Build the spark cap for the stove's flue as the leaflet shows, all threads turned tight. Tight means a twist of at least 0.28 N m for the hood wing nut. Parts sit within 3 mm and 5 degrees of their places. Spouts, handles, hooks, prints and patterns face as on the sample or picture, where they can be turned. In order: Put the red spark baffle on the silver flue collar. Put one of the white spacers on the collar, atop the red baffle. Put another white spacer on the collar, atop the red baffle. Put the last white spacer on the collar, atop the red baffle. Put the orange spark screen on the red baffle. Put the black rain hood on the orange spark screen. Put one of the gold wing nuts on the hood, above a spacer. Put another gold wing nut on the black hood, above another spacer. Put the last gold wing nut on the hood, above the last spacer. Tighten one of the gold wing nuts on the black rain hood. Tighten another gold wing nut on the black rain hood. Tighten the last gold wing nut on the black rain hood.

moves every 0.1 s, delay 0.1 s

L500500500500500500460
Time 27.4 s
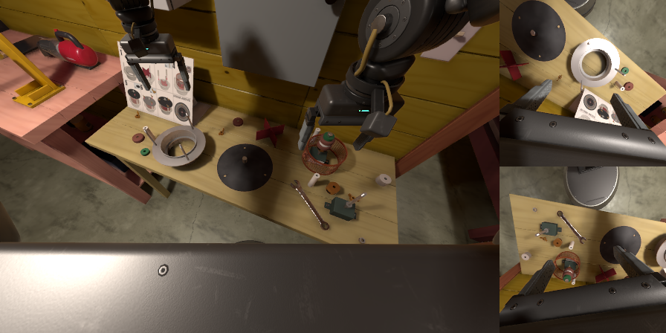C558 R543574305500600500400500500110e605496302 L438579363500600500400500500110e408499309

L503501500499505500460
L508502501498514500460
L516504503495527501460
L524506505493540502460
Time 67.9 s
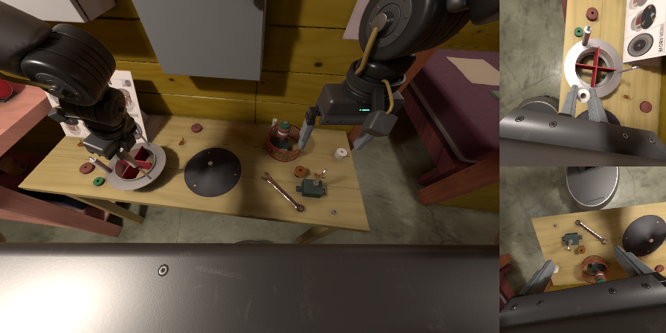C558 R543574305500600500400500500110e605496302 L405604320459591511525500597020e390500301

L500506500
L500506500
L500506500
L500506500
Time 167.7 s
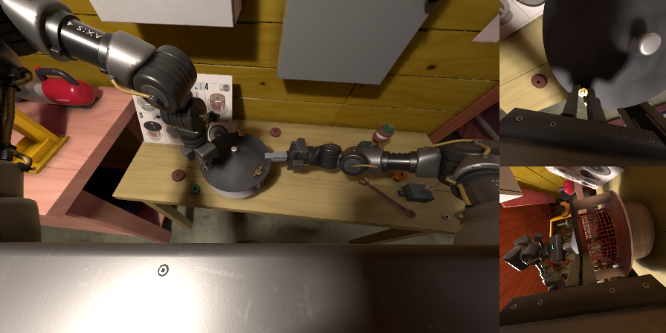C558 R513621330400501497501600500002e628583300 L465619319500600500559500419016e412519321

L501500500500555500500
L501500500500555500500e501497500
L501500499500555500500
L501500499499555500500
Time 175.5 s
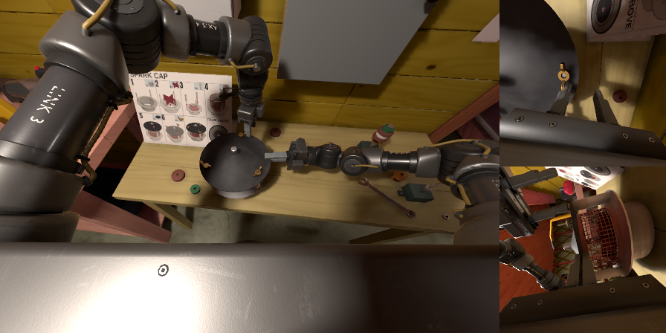C558 R513621330400501497501600500002e627583300 L500619357500600500534500594041e450528326

L489500482
L483500490
L480500498
L478500504
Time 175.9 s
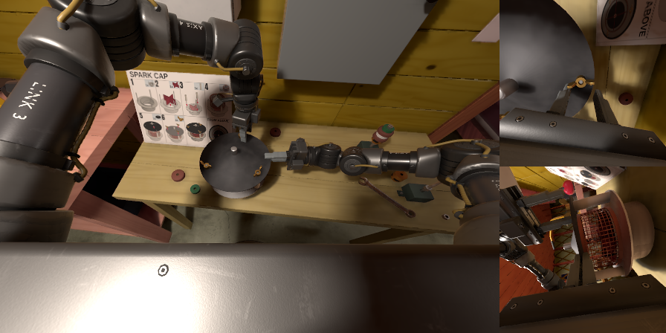C558 R513621330400501497501600500002e627583300 L495619352500600500534500594041e443527327

L478500507
L481500511
L486500515
L495500519
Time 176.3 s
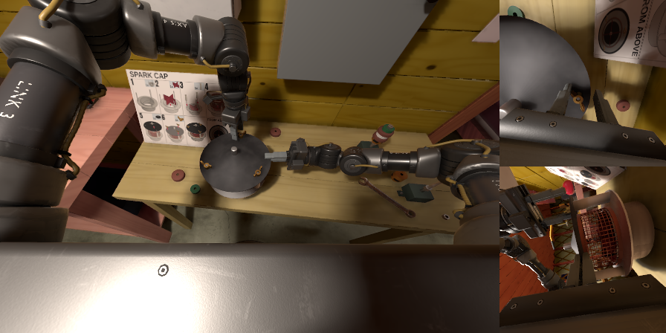C558 R513621330400501497501600500002e628583300 L488619356500600500534500594042e438527327

L502500520
L509500519
L513500515
L518500509
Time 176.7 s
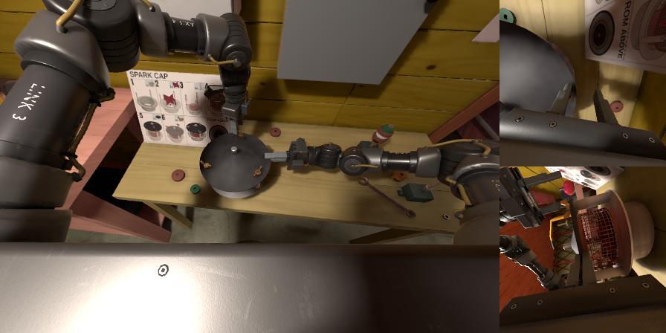C558 R513621330400501497501600500002e628583300 L490619363500600500534500594042e444529327

L520500501
L521499495
L521499491
L517500487
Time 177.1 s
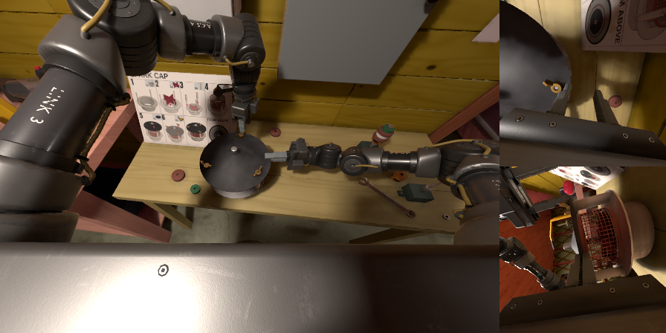C558 R513621330400501498501600500002e628583300 L498619362500600500534500594042e451529326

L511500483e502494498
L503500481e493495500
L496499480e486495501
L490500482
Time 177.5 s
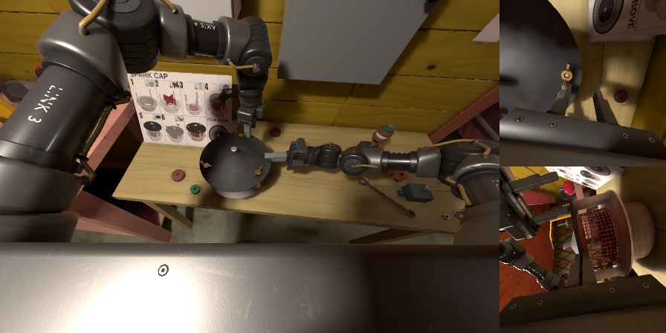C558 R513621330400501497501600500002e628583300 L500619356500600500534500594041e449528326

L485500486
L481500494
L479500501
L478500506
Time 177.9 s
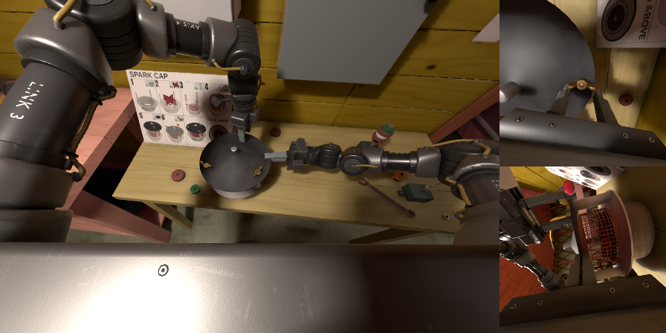C558 R513621330400501497501600500002e627583300 L493619353500600500534500594041e441527327

L480500509
L484500514
L492500518
L499500521
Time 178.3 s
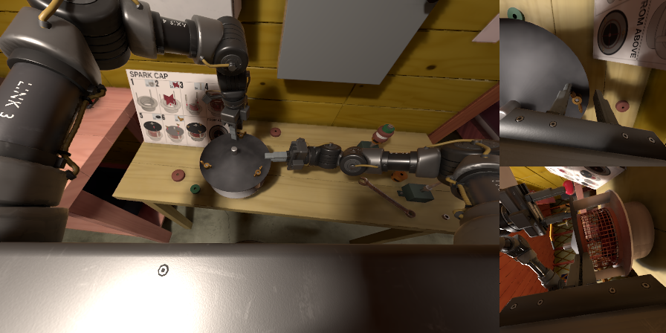C558 R513621330400501497501600500002e628583300 L487619357500600500534500594042e438527327

L506500520
L512500516
L516500511
L519500504
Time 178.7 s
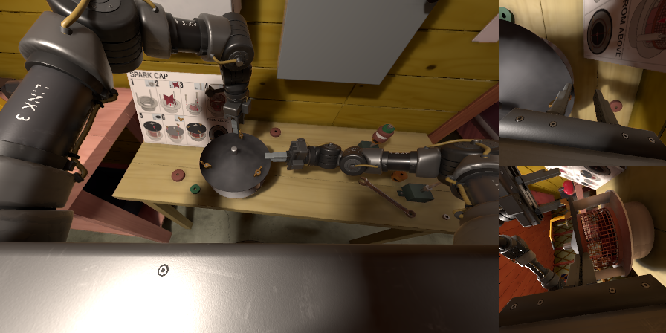C558 R513621330400501497501600500002e628583300 L491619364500600500534500594042e445529327

L521500498
L521500493
L520500489
L514500485
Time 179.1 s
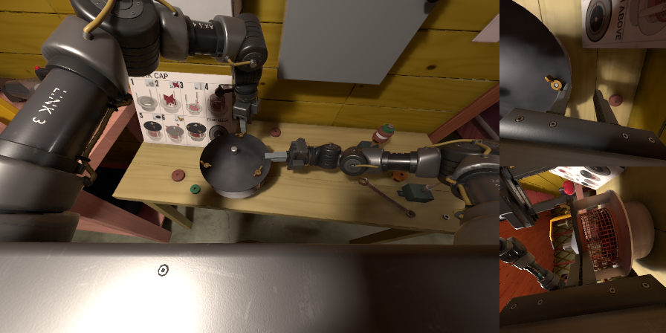C558 R513621330400501498501600500002e628583300 L499619362500600500534500594042e452530326

L506499481e495493499
L498499480
L492499481
L486500487
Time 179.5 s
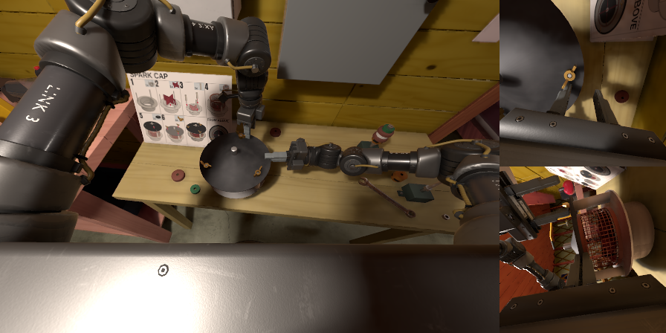C558 R513621330400501497501600500002e628583300 L499619355500600500534500594041e448528326

L482500494
L483500501
L486500503
L491500503
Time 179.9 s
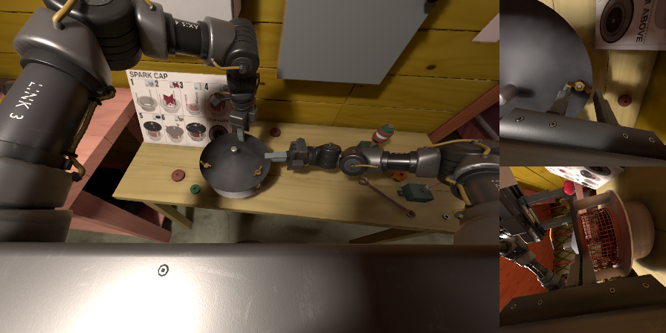C558 R513621330400501497501600500002e627583300 L494619354501600500534500594041e442527327

hold
hold
hold
L497500497
L496500493500500500460
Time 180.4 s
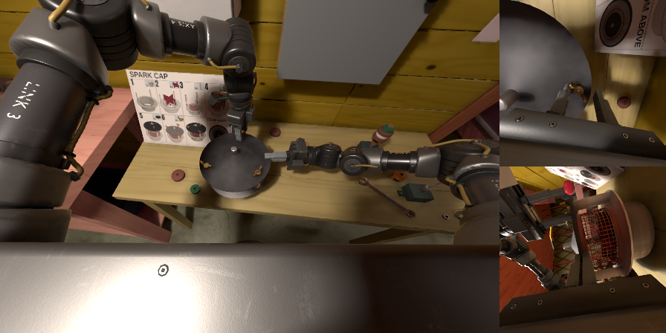C558 R513621330400501497501600500002e627583300 L492619354500600500534500594042e441527327

L497500494500500500460
L499500497500500500460
L501500500500500500468
hold
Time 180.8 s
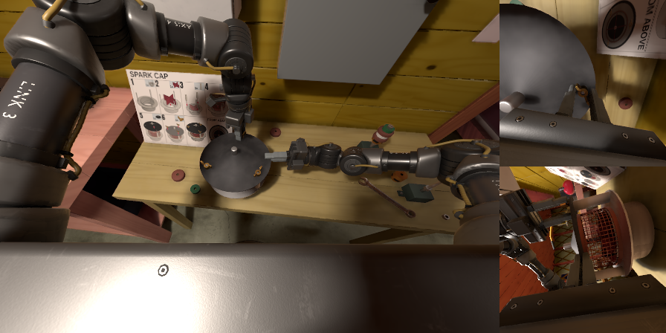C558 R513621330400501497501600500002e627583300 L492619352500600500534500594017e440527327

L500500499
L500500499500504500500
L500500499500521500500
L500500499500541500500
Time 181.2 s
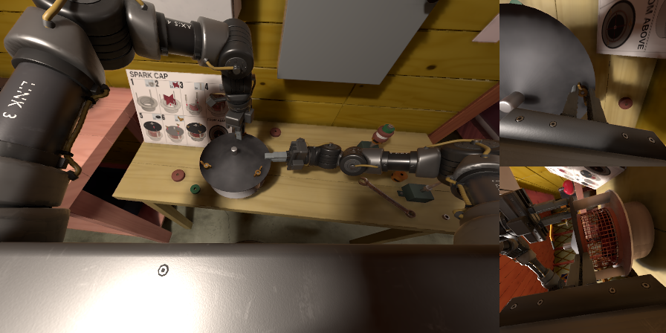C558 R513621330400501497501600500002e628583300 L492619352500600500538500593016e440527327

L500500499500553500500
L500500499500557500500e507485495
L500500499500558500500
L500500499500557500500
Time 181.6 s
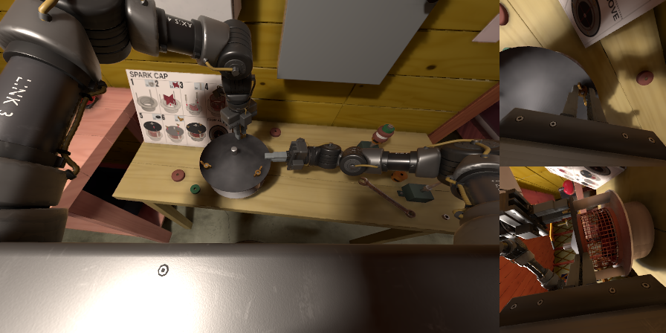C558 R513621330400501497501600500002e627583300 L492619352500600500588500547016e442522325

L500500499500557500500
L500500499500558500500
L500500499500558500500
L500500499500557500500e505492496
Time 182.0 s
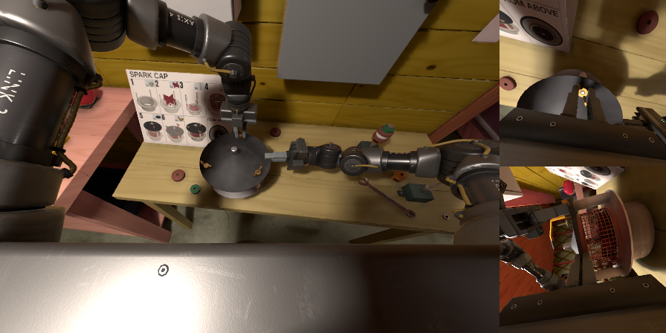C558 R513621330400501497501600500002e627583300 L492619352500600500596500472016e445517323

L500500499500557500500e502498499
L500500499500556500500
L500500499501556500500e499501501
L500500499501557500500
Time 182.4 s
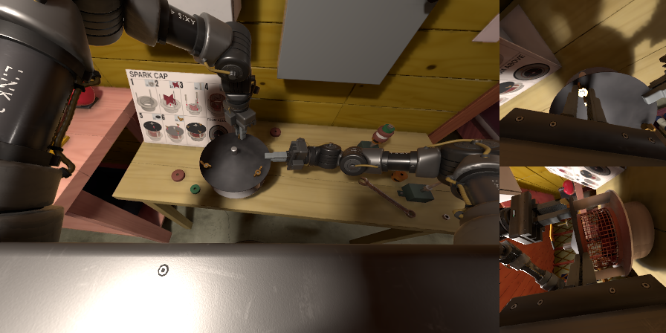C558 R513621330400501497501600500002e628583300 L492619352500600500550500413016e446516323

L500499499501558500500e499500500
L500499499500555500500
L500499499500544500500e499500500
L500500500500490500500e499500500
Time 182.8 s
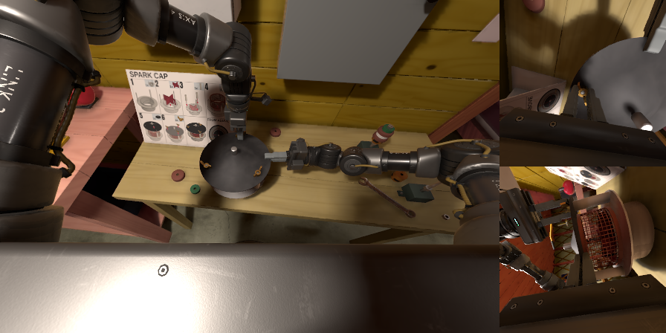C558 R513621330400501497501600500002e628583300 L492619352500600500480500402016e446516323

hold
L499500500
hold
hold
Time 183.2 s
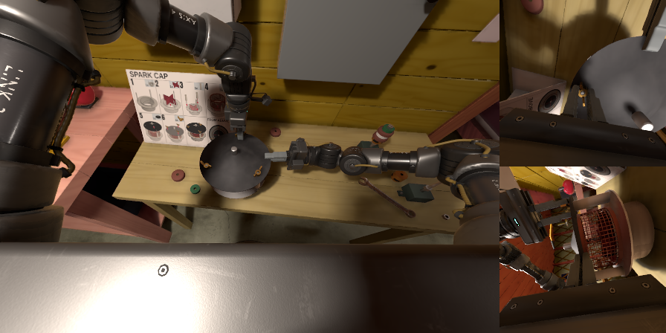C558 R513621330400501497501600500002e627583300 L492619352500600500494500400016e446516323

L499500500500498500526
hold
hold
hold
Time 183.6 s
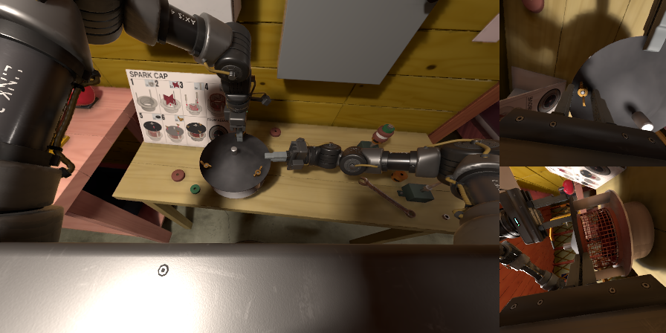C558 R513621330400501497501600500002e627583300 L491619352500600500496500400042e446516323

L501498500
L501490500
L500481499500499500500
L500469498500496500500
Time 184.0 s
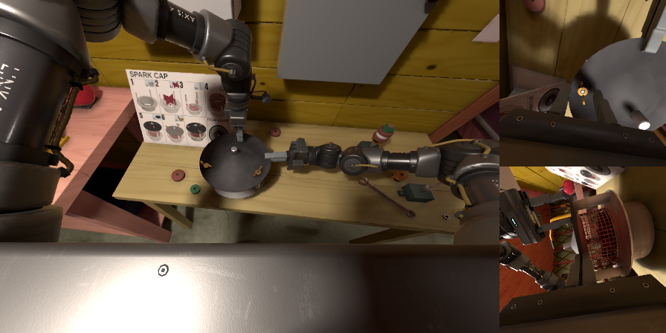C558 R513621330400501497501600500002e627583300 L492615352500600500496500400042e445514322

L502462495500490500500
L506462489500478500500
L508471482500465500500
L511483477500453500500
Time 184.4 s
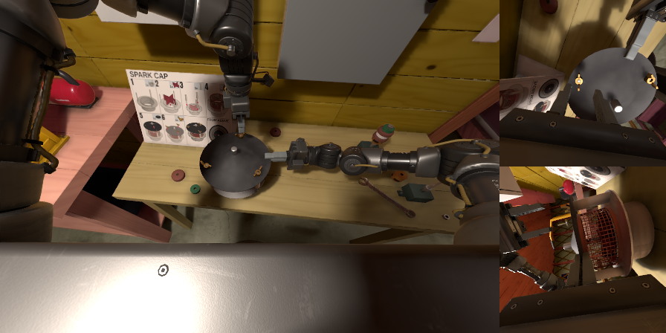C558 R513621330400501497501600500002e627583300 L494602348500600500524500403042e443506318

L513492473499446500500
L514498471499442500500
L514501471499442501500e504508504
L513502471500443501500e506507503
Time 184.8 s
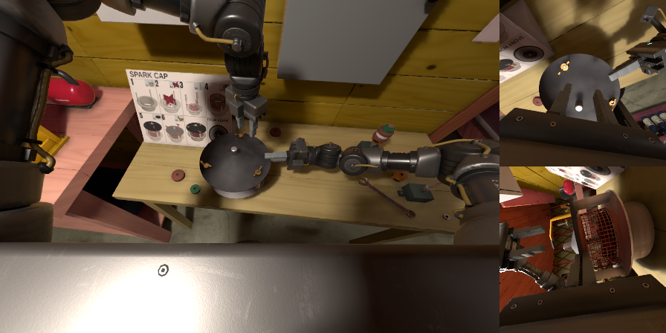C558 R513621330400501497501600500002e627583300 L499600338500600500584500445042e443509320

L513502471500442500500e506509504
L513502471500442500500e506510504
L513502472499442500500e510501499
L513502471500441500500e512499498
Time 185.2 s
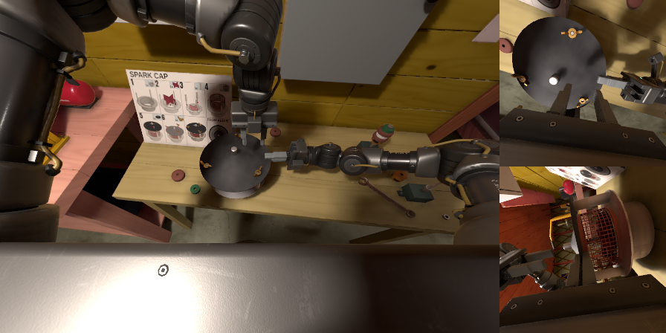C558 R513621330400501497501600500002e628583300 L504601326500600500598500520042e446511321

L513502471500441500500e513504500
L513503471500442500500e514501498
L512504471500441500500e516498496
L512504470500442500500e516500497
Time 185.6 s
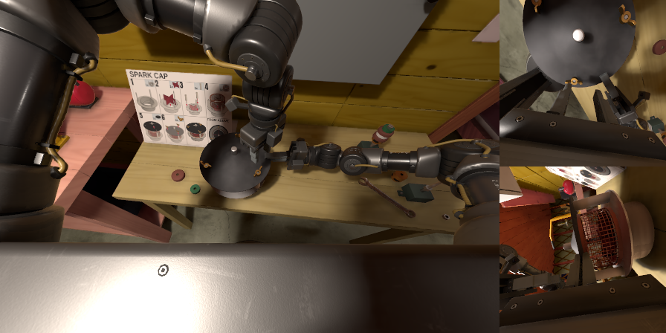C558 R513621330400501497501600500002e628583300 L509602315500600500554500584042e452511319

L512505471500443500500e516509501
L511511474499447500500e516515503
L509517478499455500500e516518504
L505520486500470500500e512517504
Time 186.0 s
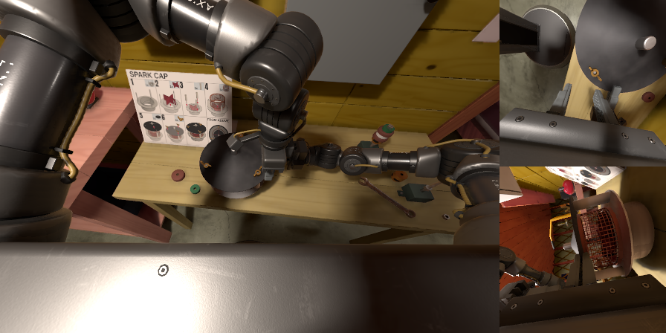C558 R513621330400501497501600500002e627583300 L514606305500600500486500599042e458516320

L503519492500484500500
L500512497
L500506499
hold
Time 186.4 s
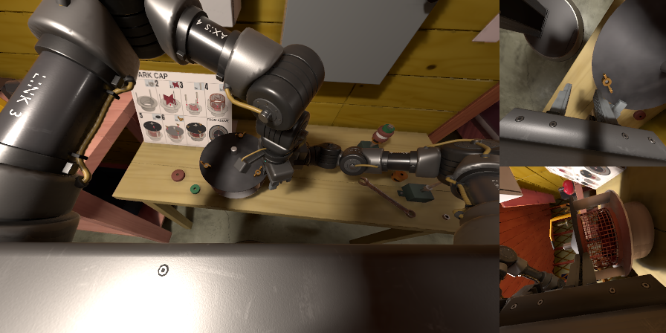C558 R513621330400501497501600500002e627583300 L514611303500600500472500596042e460520321

hold
L500500500
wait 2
L499508499
L498515499
L498520499
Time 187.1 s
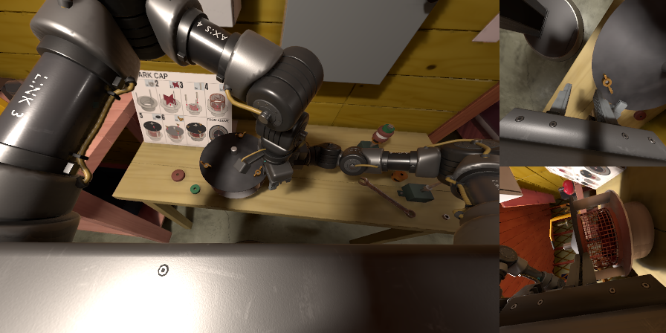C558 R513621330400501497501600500002e627583300 L514613303500600500473500596042e461522322

L498518499
L495511497
L490504496
L485500495
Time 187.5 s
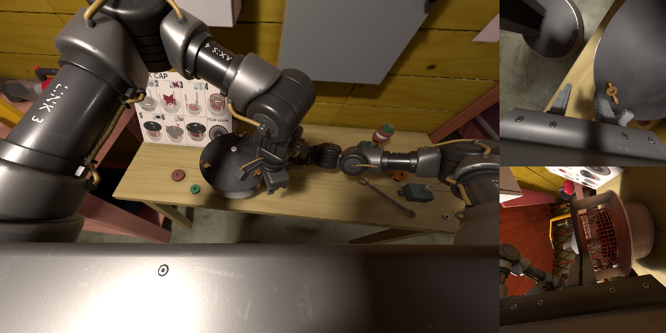C558 R513621330400501497501600500002e627583300 L513619302500600500473500596042e460526323

L481500495
L479500500
L480500506
L484500513
